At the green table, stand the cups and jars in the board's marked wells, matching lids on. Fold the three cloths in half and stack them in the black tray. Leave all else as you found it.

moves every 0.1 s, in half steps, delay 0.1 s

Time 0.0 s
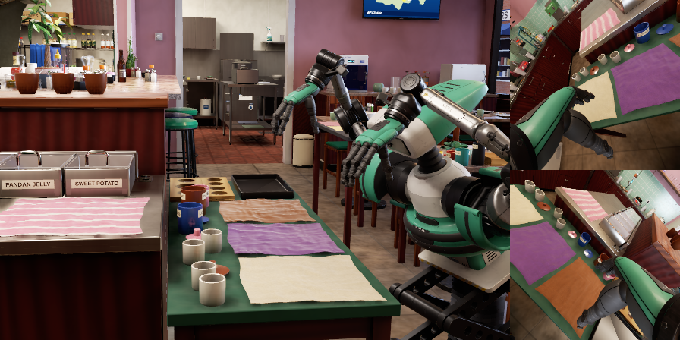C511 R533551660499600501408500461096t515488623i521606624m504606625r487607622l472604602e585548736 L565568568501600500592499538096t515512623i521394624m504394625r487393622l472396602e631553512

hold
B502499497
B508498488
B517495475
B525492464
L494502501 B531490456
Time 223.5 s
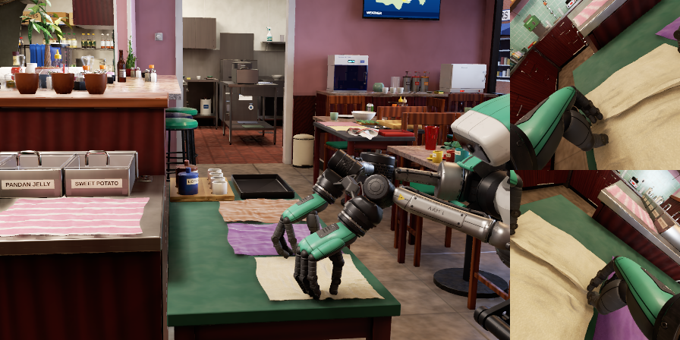C511 R526608558498600494401497488009t514534622i521546624m504569623r488558622l472588609e586576642 L529609508496600505599503512023t515489624i521452625m504451625r487453622l472451609e628579466

R498504500t505522491m500495500r500495500 Lt503466488i498516492m501509496
Ri497483491r500495500 Lt503469488
Ri498488493m500497500l500499500 Lt503468487
Rt506512495m500496500r500497500 Lt503467486
Rt506513494m500495499r500497500
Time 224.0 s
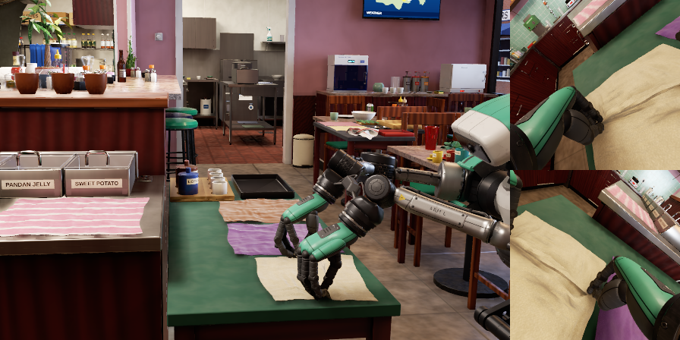C511 R526608558498600494401497488000t512548617i520540622m504563623r488551622l472587609e586576642 L530609508497600505599503512000t516470623i520457623m503456624r487453622l472451609e628579466

Rr500497500
Rm500495498
hold
R500500500t507514493 L498502500
R500494500 L498496500
R500488502 L498490500
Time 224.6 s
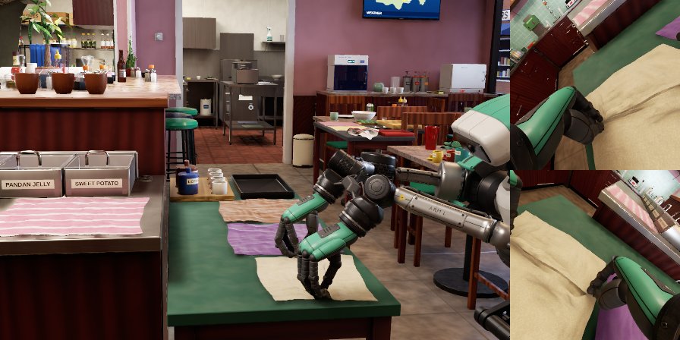C511 R526608558498600494401497488000t511548617i520540622m504562623r488548622l472586610e586576642 L530609508497600505599503512000t516470623i520456623m503456624r487453622l472451609e628579466

R500484502 L500486500
R500482500 L502482500
R500484498 L502482500
R500484500 L500484500
R500486500 L500486500
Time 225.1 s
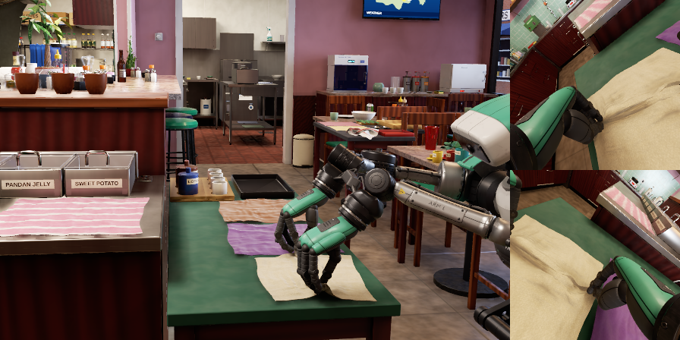C511 R526604558498600495401497488000t511549617i520540621m504562623r488548622l472586610e586575641 L530606508497600505599503512000t516468623i520455624m503456624r487453622l472451609e628578467

R500484500r500499500 L500486500
R500484500 L500484500
R500486500 L500488500
hold
hold
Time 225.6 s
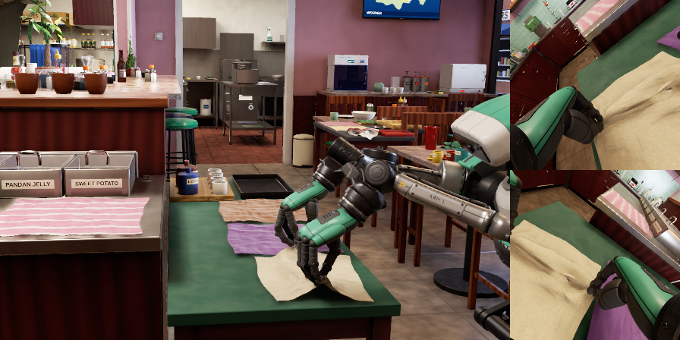C511 R526601558498600495401497488000t511549617i520540621m504562623r488547622l472586610e586573641 L529603508497600505599503512000t516468623i520455624m503456624r487453622l472451609e627577467

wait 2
R502500500 L502498500
R502494500 L502492500
R500484500 L502482500
R500474500 L500474500
R502472500 L500472500
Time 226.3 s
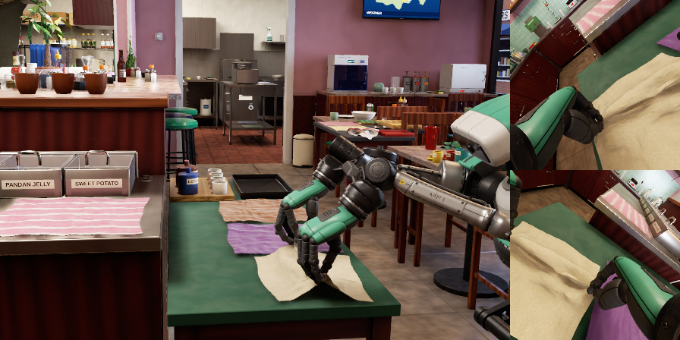C511 R526599558498600495401497488000t511549617i520540621m504562623r488547622l472586610e586573640 L530601508497600505599503512000t516468623i520455624m503456624r487453622l472451609e627576467

R502472500 L500472500
R500472500e503482495 L502472500
R500472500e504478493 L502472500
R500472500e503484495 L502472500
R502472500 L500472500e497486505
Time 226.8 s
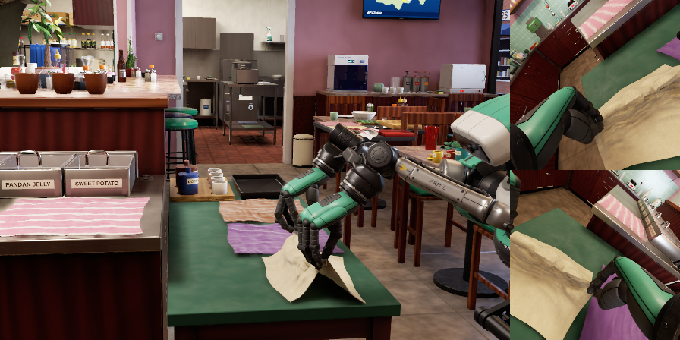C511 R526592558498600495401497488000t511549617i520540621m504562623r488547622l472586610e587569639 L530594508497600505599503512000t516468623i520455624m503456624r487453622l472451609e626574469

R500474500 L500474500e497486505
R500470500 L500470500e499484506
R502470500 L502472500
R502470500 L502472500
R500474500 L502474500
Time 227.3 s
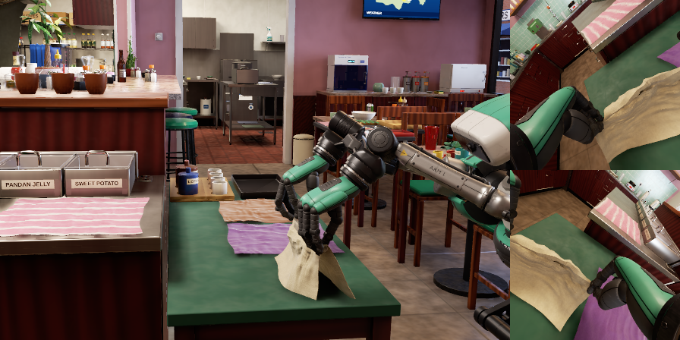C511 R526585558498600495401497488000t511549617i520540621m504562623r488547622l472586610e588565637 L529587508497600505599503512000t516468623i520455624m503456624r487453622l472451609e625570470

R498474500 L500472500
R500472500 L500472500
R502472500 L501472502
R502472500 L502472500
R500472500 L500472500
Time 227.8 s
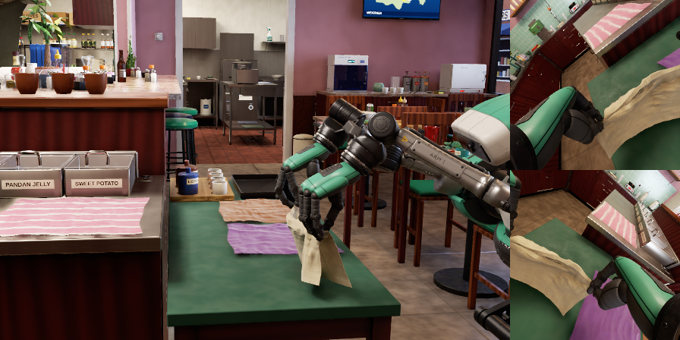C511 R526579558498600495401497488000t511549617i520540621m504562623r488547622l472586610e589562635 L530581508497600505599503512000t516468623i520455624m503456624r487453622l472451609e624568472

R500472500 L500472500
R500478500 L502476500
R502488500
hold
hold
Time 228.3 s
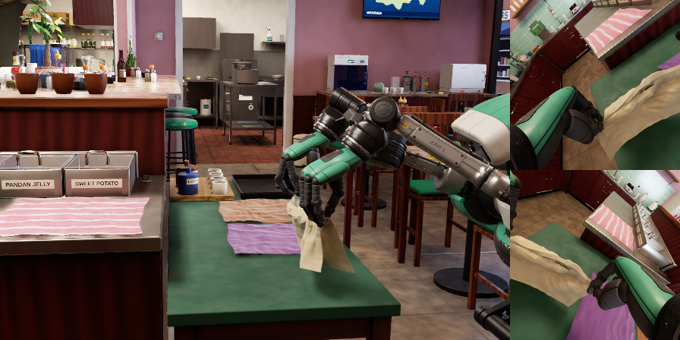C511 R526573558498600495401497488000t511549617i520540621m504562623r488547622l472586610e590560633 L530575508497600505599503512000t516468623i520455624m503456624r487453622l472451609e623566474

hold
R500498500
hold
hold
hold
